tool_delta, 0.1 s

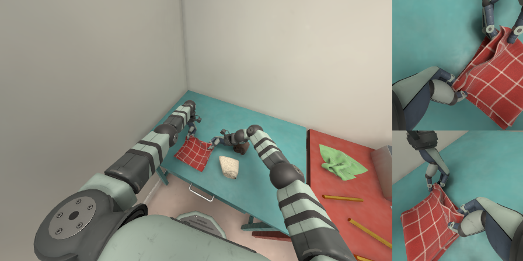R 72 658 387, -76 52 -39, -9 51 85, 5, tips 13 29 104, 17 47 105, 3 47 105, -11 48 103. L -43 669 457, -34 61 -71, -43 -78 -46, 5, tips 13 -30 104, 17 -47 106, 4 -47 106, -11 -47 102. Base. Head 18 52. Camera 1496, 0 79 61, 100 0 0

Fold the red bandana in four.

R500504491499500499513t500496501i501508500m500508500r500506500 L499498494502500499513t500505500i500493499m499493499r500493500 B500500500
